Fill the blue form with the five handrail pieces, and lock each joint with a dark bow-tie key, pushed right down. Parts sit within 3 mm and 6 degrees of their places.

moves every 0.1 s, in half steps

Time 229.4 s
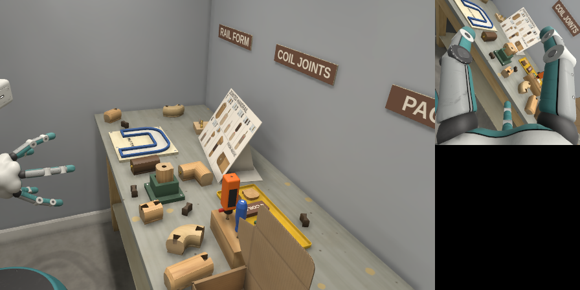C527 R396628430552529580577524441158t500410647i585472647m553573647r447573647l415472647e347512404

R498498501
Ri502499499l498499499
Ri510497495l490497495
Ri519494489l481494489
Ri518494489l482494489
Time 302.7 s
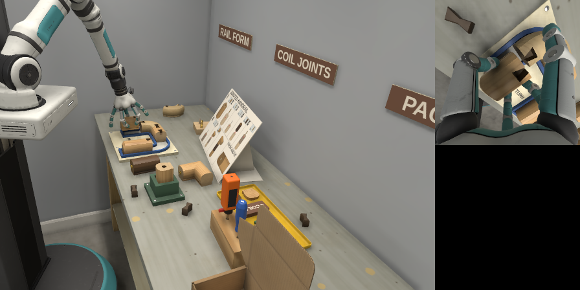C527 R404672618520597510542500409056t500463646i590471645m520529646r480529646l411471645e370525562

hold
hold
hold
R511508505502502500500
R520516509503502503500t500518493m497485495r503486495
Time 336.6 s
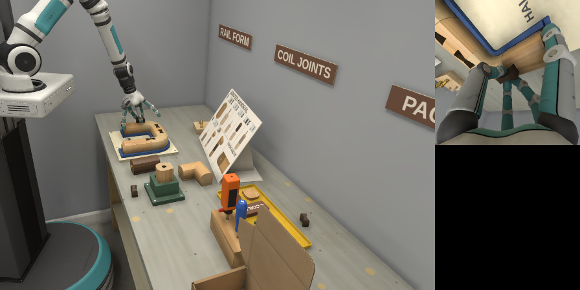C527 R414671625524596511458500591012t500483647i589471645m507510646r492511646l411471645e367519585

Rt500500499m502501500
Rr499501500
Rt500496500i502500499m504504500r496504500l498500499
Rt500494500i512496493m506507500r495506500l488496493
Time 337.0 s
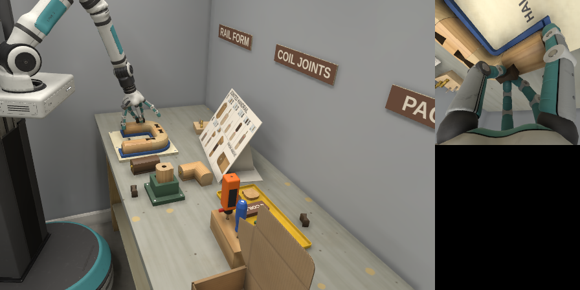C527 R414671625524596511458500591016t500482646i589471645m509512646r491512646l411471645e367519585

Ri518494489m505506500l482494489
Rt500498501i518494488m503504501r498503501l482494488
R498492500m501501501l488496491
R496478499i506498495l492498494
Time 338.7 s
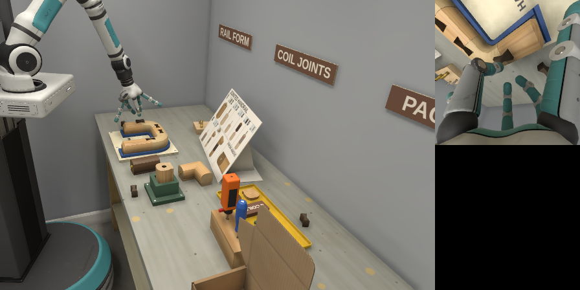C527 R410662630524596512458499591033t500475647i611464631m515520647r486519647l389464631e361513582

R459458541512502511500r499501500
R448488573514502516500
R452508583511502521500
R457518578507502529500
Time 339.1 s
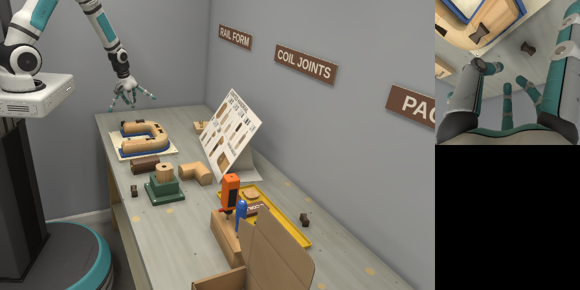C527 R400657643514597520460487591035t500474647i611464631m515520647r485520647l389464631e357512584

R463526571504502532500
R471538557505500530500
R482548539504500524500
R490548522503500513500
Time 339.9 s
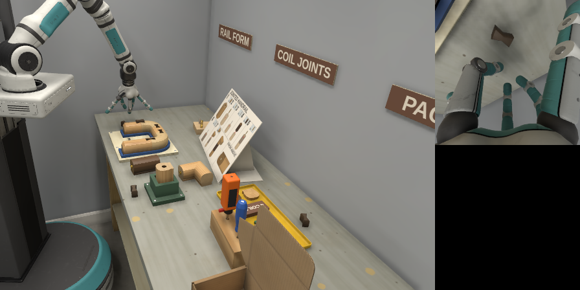C527 R392671658492597522465476591035t500474647i611464631m515520647r485520647l389464631e365526596

R499498498
hold
hold
R492492492500490494500t500503500i501500499m498498500r501498500l498499498
R483486485500478485500t500503499m498498499r501498499l499499499
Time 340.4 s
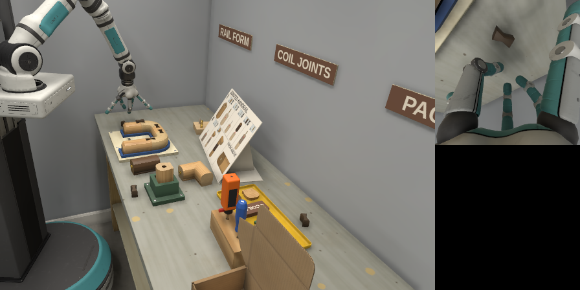C527 R392670657494597522460478589033t500476647i611464631m514520647r485520647l389464631e364525596

R474480479502466478500t500508496i499500500m495494497r504494497l501500500
R471478476500458475500t500501500i502499498m499500500r501500500l499500499
R475480477498456477500t500504499i502499498m498497499r502497499l500500499
R478484480497458479500t500506497i500501500m496495497r504495497l505502504
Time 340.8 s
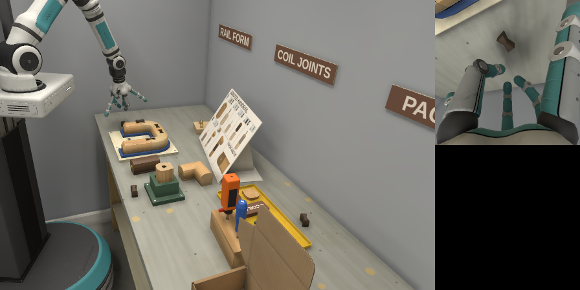C527 R387667653503598521434486574026t500479645i610464632m512517646r487517646l389464630e357519593

R482486483497460481500t500499501i503499497m501500501r499501501l499500499
R483488485496458483500t500496502m502503502
R487490486496458484500i504498496
R489492487495460486500i504499496
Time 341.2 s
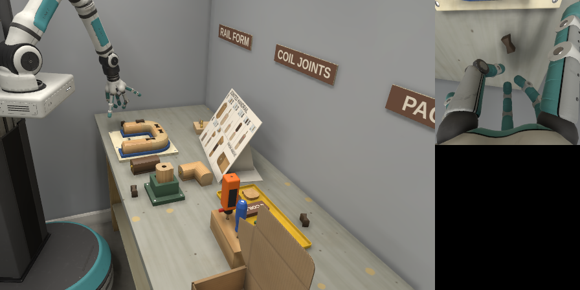C527 R384664650510597521413498550027t500479646i610464632m513517646r487518646l388464630e353515591

R491492487493460486500
R490492489493458486500
R490494491493458488500i502499498
R492494492491458487500
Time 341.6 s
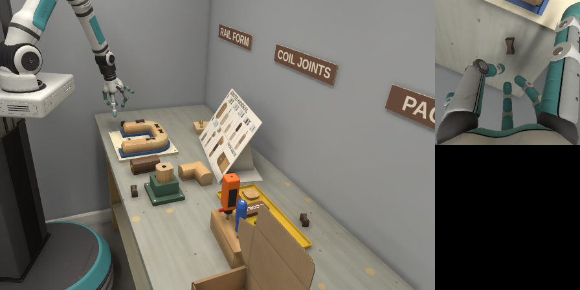C527 R382663648513597520402509519029t500478646i610465632m513518647r487518646l388464629e350514590

R494494492491458487500
R496496493491458487500i504499496
R496498493489458487500
R495498495486458488500
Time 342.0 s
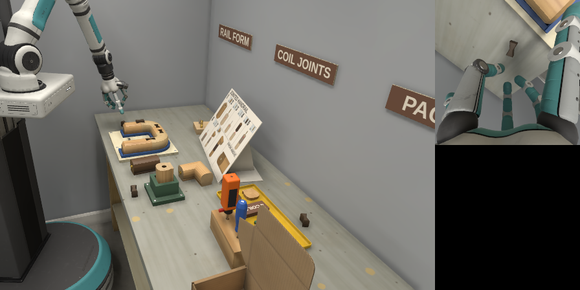C527 R381662647517597517403519486029t500478646i610464632m513518647r487518646l388464629e349513589

R495498495485460488500
R495498495483460485500
R497500497481460485500
R497500497479462484500
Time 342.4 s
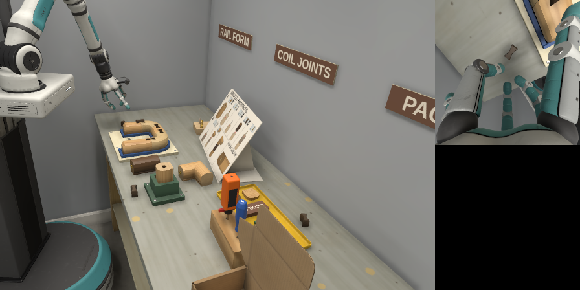C527 R380663646524597509417525450029t500478646i610465632m513518647r487518646l388464629e347514591

R497502497477462484500
R499506498477464484500
R503516497479470486500
R509528496482476489500
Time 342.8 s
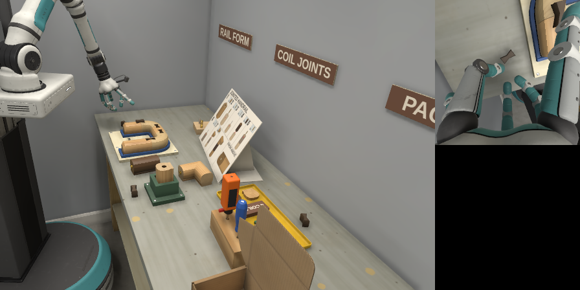C527 R381665645533594500435523427029t500478646i610465632m513518647r487518646l388464629e344517596

R513536497489486493500
R513534499
R507522498
hold
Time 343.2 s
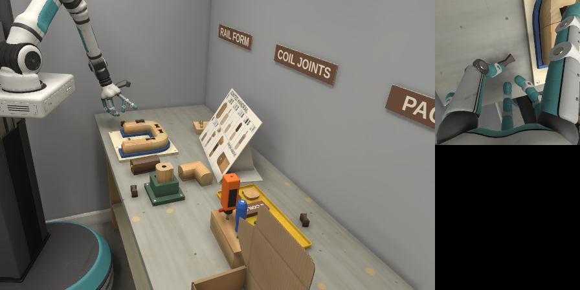C527 R383672645535594498439522424029t500478646i610465632m513518647r487518646l388464629e346522602

R500500498
hold
hold
hold
R505514497i503499497m500499500
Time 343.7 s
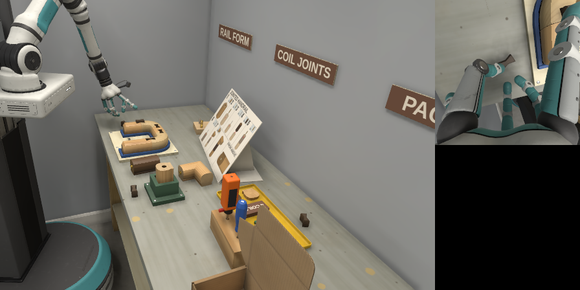C527 R383672645535594499439522424029t500478646i610465632m513518647r487518646l388464629e347522602

R511530497t500504498i502499498m498496498r502497498l501500501
R519546499501502502500t500501500i503499497m499498500r501499500l499500500
R521552497t500502499m498498499r501499499
R517546496t500505497i501500499m497496497r503496498l504501503
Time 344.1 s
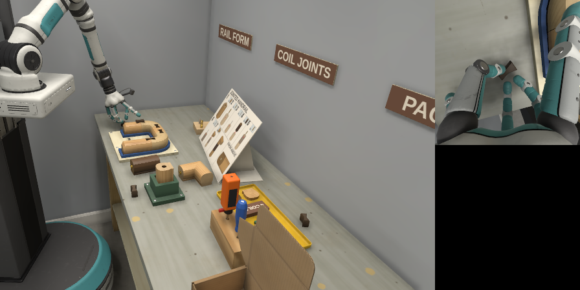C527 R387681645534594499438521425025t500480646i610464632m512516646r488517646l387464629e351529607

R511532497t500500501i503499497m500501501r500500501l500499500
R507514498t500500501i503499497m499499500r500500501l500499500
Rt500503499i501499499m498497499r502498499l502501502
R499498498t500499501i504499496m501501501r500500501l499500499
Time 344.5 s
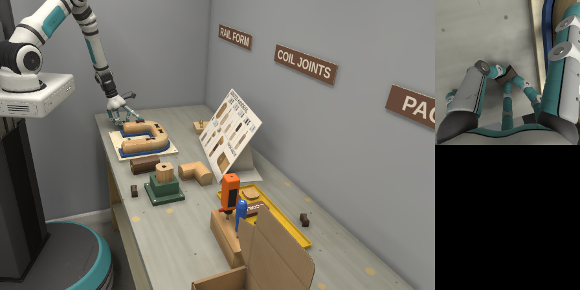C527 R389686645534594499438521425021t500482646i610465632m510514646r489516646l388463630e353533609

Rt500498501l499500499
hold
Rt500501500m499499500r501499500
Rt500504500i503499497m497496500r503496500
hold
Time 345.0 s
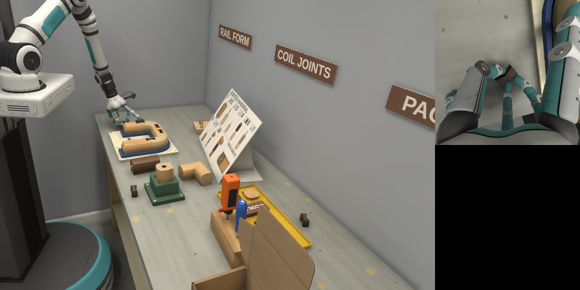C527 R389686645534594499438522425020t500482646i610465632m511515647r489515647l387463629e353533609

Rt500504500m497496500r503496500
Rt500504500m497496500r503495500
Rt500499500m500499500r502497500
Rt500505497i501499498m497496497r503496497l501500501
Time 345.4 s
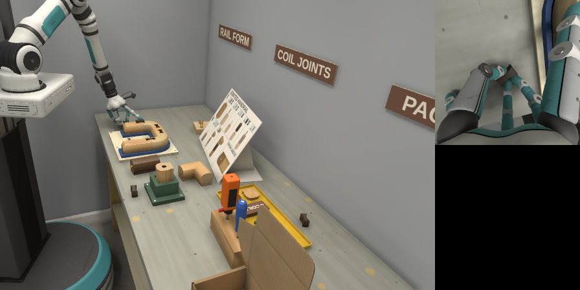C527 R389686645534594499438522425014t500484647i611465631m508512648r492512648l387463629e353532609

Rt500512493i499500501m495491494r505492494l505502505
Rt500517490i496501504m492488491r507489491l506502505
Ri494502505m493489492l506502505
R499492498i494502505m493488492l506502505
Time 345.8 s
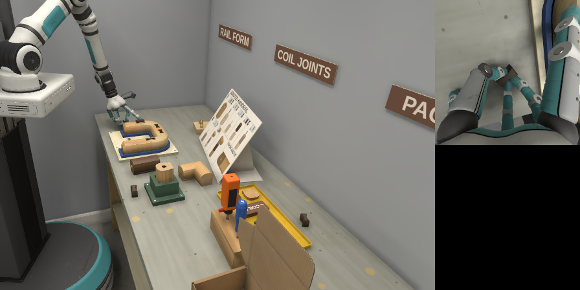C527 R389686645534594499438522425010t500486645i607465635m506511646r494510646l393465634e353532609

R499476498t500514492i494502504m494488492l506502505
R501454496i496501503m495487493l506502505
R508432494504502501500
R523422481507508504500i496501503r505489493
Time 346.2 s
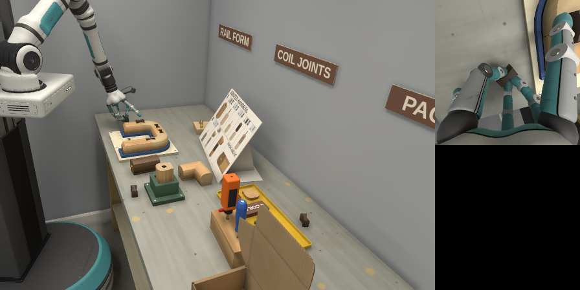C527 R390677644534594500437522425009t500486645i601467639m506511646r494510646l399467639e352525603

R554422460515516508500i498501501
R581426442516522508500
R594432433511524505500
R596440432501526502500
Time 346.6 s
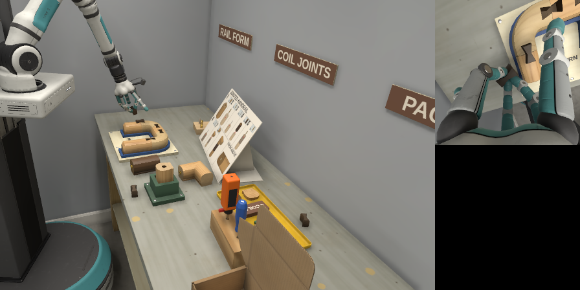C527 R405660633529595505426526438009t500486645i595469643m506511646r494510646l400467640e357514586

R596446434491526502500m496487492
R591454437483524502500
R583464441480520505500
R570486452480516507500
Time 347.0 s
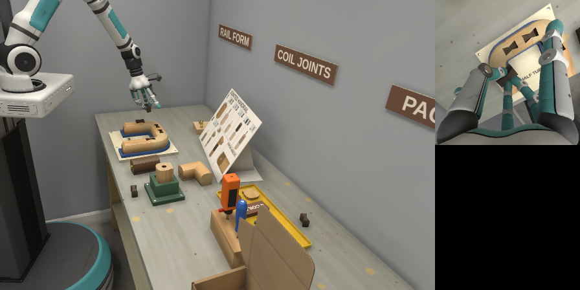C527 R423651621527596493416520449009t500486645i595470643m506511646r494510646l400467640e363512578

R547522469482510506500
R523546481489506503500
R506548491m497486492r504489494
R499536498
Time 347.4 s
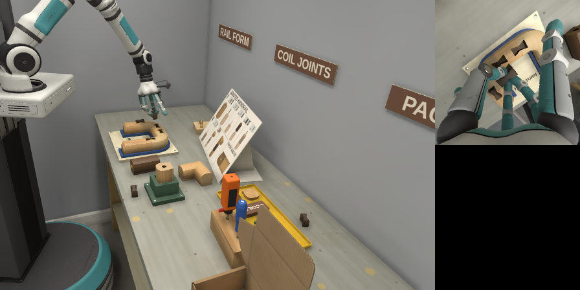C527 R432657614521596481412510454009t500486645i595470643m506511646r494510646l400467640e371519582

R496518499
R499504498
R499500498
hold
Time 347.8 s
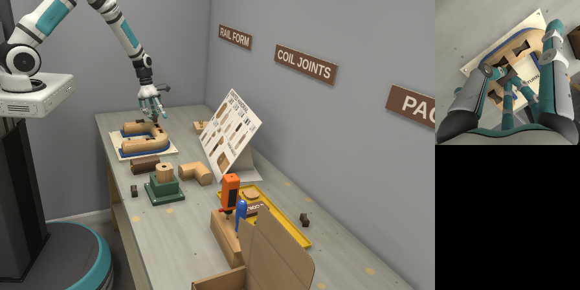C527 R432661614522596481412511454009t500486646i595470643m506510646r494510646l400467640e372521584

hold
R507506504496504499500
R516516508494508500500
R516520508496508501500
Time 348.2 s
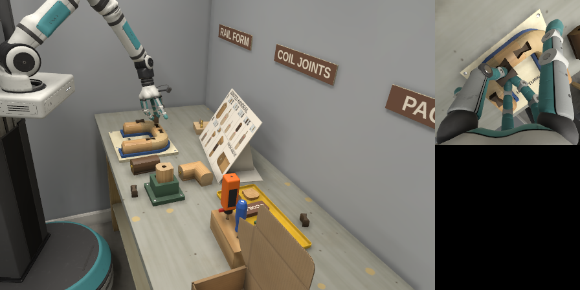C527 R434663615521595478411510456009t500486646i595470643m507510646r494510646l400467640e374524586

R510518502498506500500m498485492r503488494
R502516499
R499516498
R497514497
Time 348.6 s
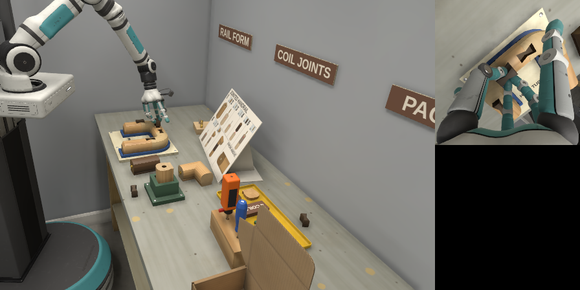C527 R436668616520595476410509458009t500486646i595470643m507510646r494510646l400467640e376527588

R498510500
R498510500
R499510498
R499506498
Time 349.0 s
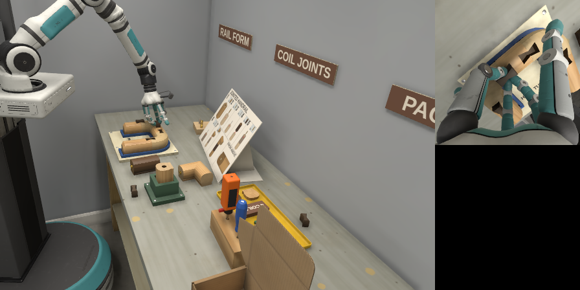C527 R436670616521595476410509458009t500486646i595470643m507510646r494510646l400467640e377529589

hold
Rm498485492r501488494
hold
Rt500511493i504498497m497490494r502492495
Rt500504498i501499499m500496498r500497498
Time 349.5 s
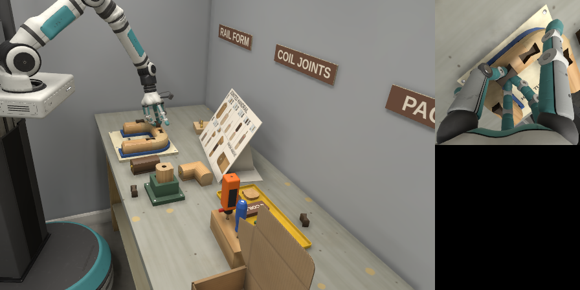C527 R435671616521595476410509458009t500486646i594469643m507510646r494510646l400467640e377529589

Rt500499500i501500500m500501500r500501500
Rm501501500
Ri502500499r499501501
Rt500500499m501501499r499501500
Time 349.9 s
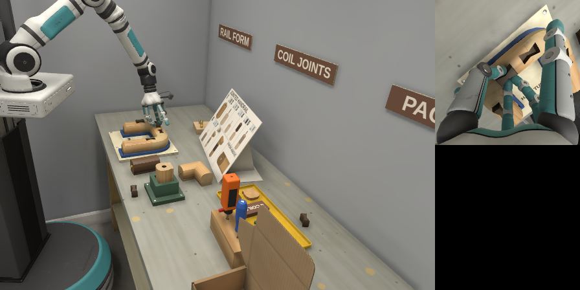C527 R436671616521595476410509458013t500484646i595470643m508512646r494511646l400467640e377529589

Rt500497499i504499498m502503500r496504500l498499498
Rt500494500i508497495m504505500r493507500l494498496
Rt500493501i512496491r492508501
Rt500497501i509497493r493507501l489497491
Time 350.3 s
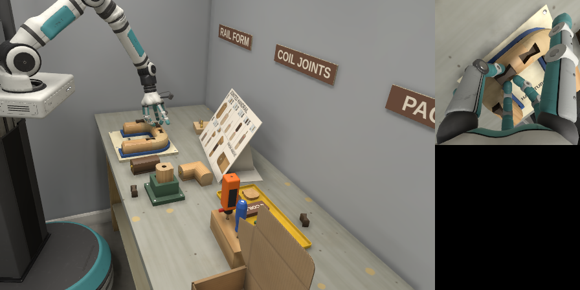C527 R436671616521595476410509458025t500477646i603467638m511516646r489516645l397466638e378529589

R498496500i507497494m501502501r494506502
R497486497t500501500i507497493m501501501l493498494
R495478497t500501500i507498494r496503502l493498494
R485480492r501498500l493498494
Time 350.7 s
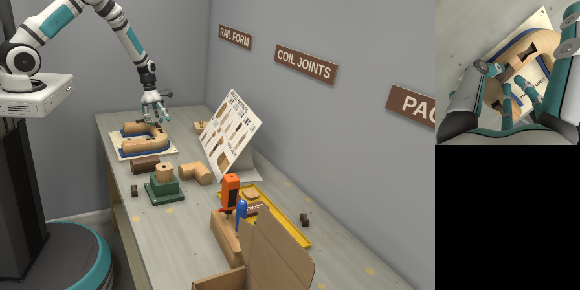C527 R435668616521595477410509458030t500478647i611464630m513517647r484521647l391465632e376527588

R478490488i503499498r503497500l496499496
R480502489l498499498
R487512493r502498500l498499498
R495510497
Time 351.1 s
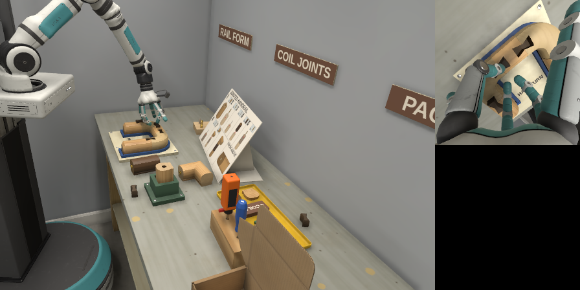C527 R432668614521595477410510458027t500479646i612464630m513517647r487518647l388464630e375526588

Rl498499498
hold
hold
R491486502t500496501m502503500r499502500
R488468505t500495501
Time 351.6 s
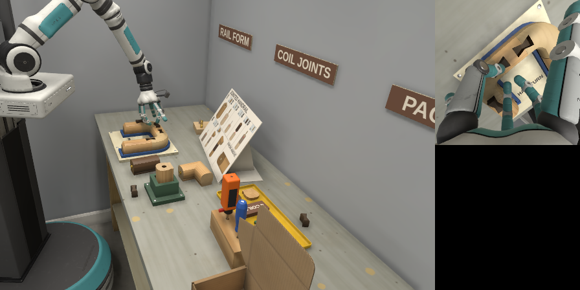C527 R431668614521595477410510458027t500479646i611464630m513517647r487518647l387463629e374525588

R488448499507508498500t500497500
R487438484514520493500r499501500
R492442461526536488500
R495452439536550487500
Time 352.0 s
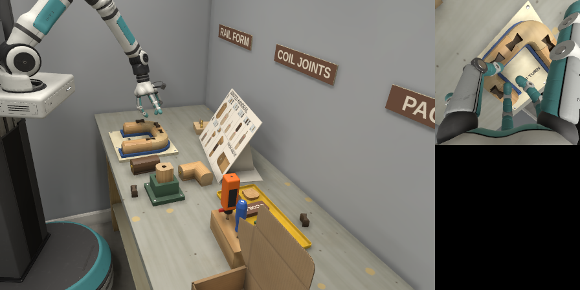C527 R429656611523596484405518474033t500475647i611464631m515520647r486519647l387463629e368515579

R499460425543558486500
R501466418542564488500
R500472411537568493500
R499476407532570496500
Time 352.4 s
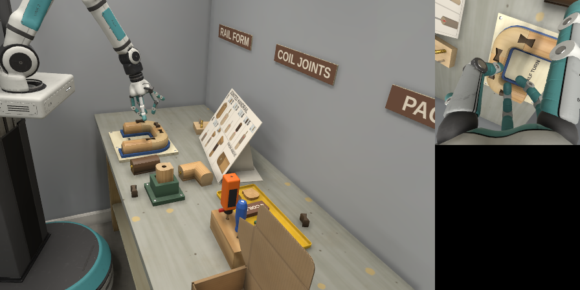C527 R429649597528596501406527521033t500475647i611464631m515520647r486520647l387463629e361506563

R500480403525570498500
R503486400521572499500
R504490398518572501500
R504492398516572500500
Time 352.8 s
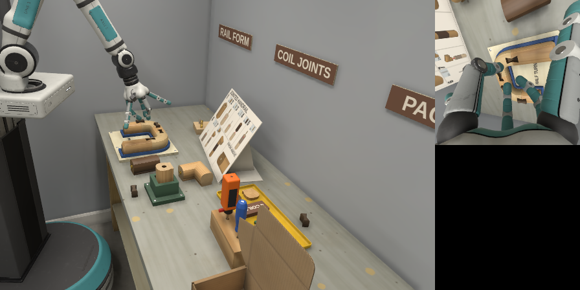C527 R430646576531595504433519571033t500475647i611464631m515520647r486520647l387463629e356502552

R504496398515572500500
R504500398514572502500
R506502396514572502500
R506506396515572500500
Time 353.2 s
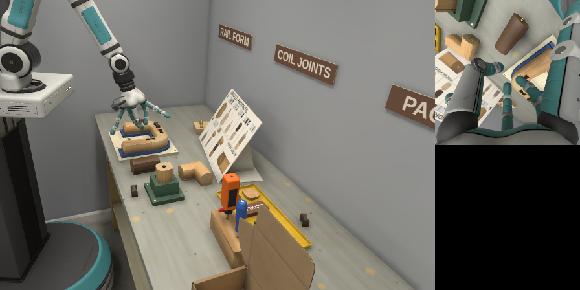C527 R431646550530595498488506599033t500475647i611464631m515520647r486520647l387463629e356501546

R506512398514574502500
R505516400512574503500
R505520402511572505500
R505524406513572507500
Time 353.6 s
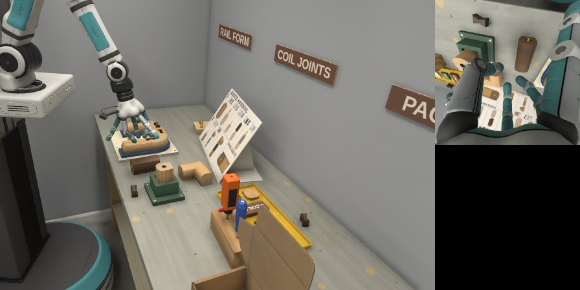C527 R432650528525596492543496590033t500475647i611464631m515520647r486520647l387463629e362504539

R507528409512572511500
R506532413509570513500
R505534423507564512500
R505536433505558512500
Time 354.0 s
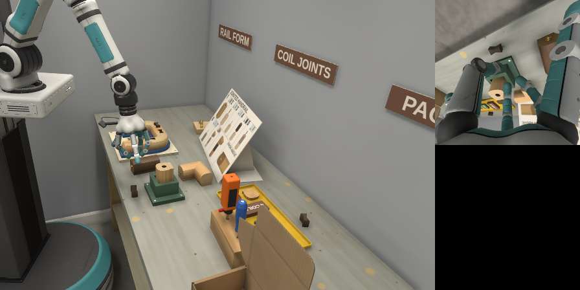C527 R433656512513599491580495560033t500475647i611464631m515520647r486520647l387463629e372510530

R503540447501546511500
R502542461500532506500
R500542477501516502500
R498538491
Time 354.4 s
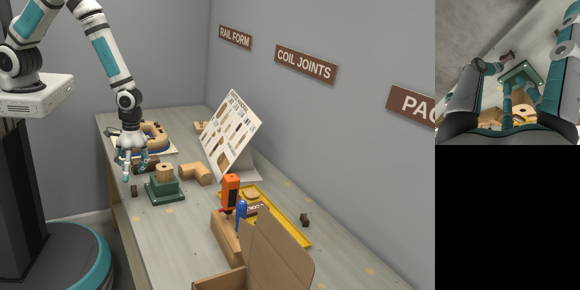C527 R434667501503600491595500532033t500475647i611464631m515520647r486520647l387463629e381517524

R499524498498500500500
R498508500
hold
hold
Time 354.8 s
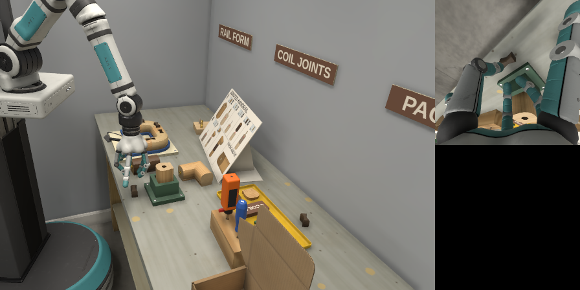C527 R434670500503599490595500532033t500475647i611464631m515520647r486520647l387463629e384520523

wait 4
R500500502
hold
hold
hold
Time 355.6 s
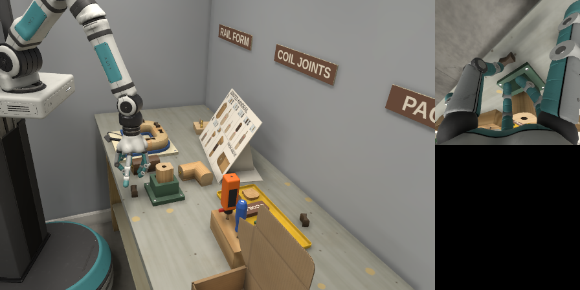C527 R434670501503599490595500532033t500475647i611464631m515520647r486520647l387463629e384520523

R497516497m499499500r501499500
R497534495t500504498i501500499m497496498r503496498l501500501
R499550496t500501500m499498500r501499500l501500500
R501554496t500502499m498498499r501498499
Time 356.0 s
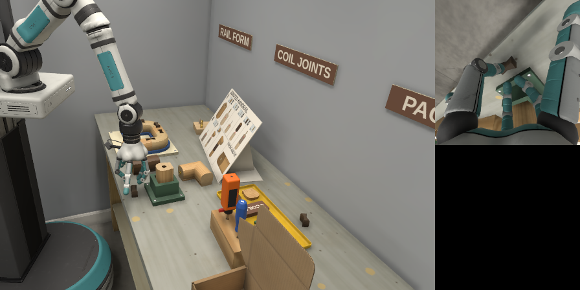C527 R434679500503599490595500532028t500477646i611464631m513518646r487518646l389464630e388524522

R499548496t500505498i499500500m497496498r503496498l502501502
R499534496t500500501i502499498m500500501r500501501l498500498
R499516498t500500501m499499500r501500500
Rt500498502i503499498m502502501r498502501
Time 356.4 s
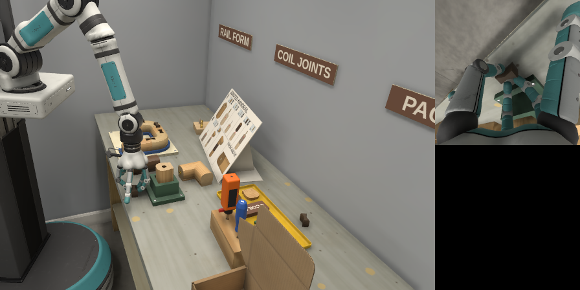C527 R435685499503599490595500532026t500478646i610464631m512517646r488517646l391465633e393530520

Ri503499497l498499498
hold
Rt500502500m499499500r501499500l496498496
Rt500505500m497497500r503497500
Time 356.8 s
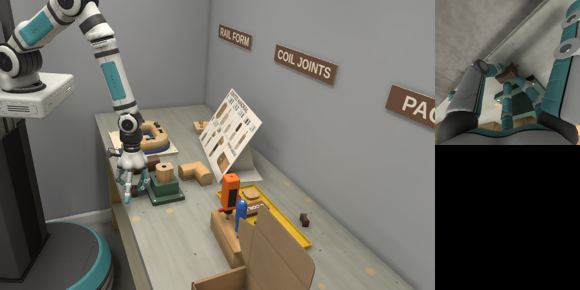C527 R434685499503599490595500532026t500479647i612463629m513517646r487517646l391464632e393530520

Rt500505500l496499496
Rt500505500m497496500r503497500
Rt500505500m497496500r503496500
Rt500505500m497496500
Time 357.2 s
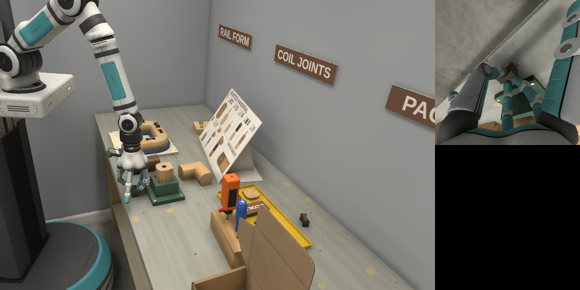C527 R434685499503599490595500532016t500485647i613463629m509513647r491514647l390464632e393530520

Rt500502500m497496500r502496500
Rt500504498m499497499r501498499l497499497
Rt500510494i496501503m496493495r504494495l499500499
Rt500516490i494502505m494489492r507490492l502501502
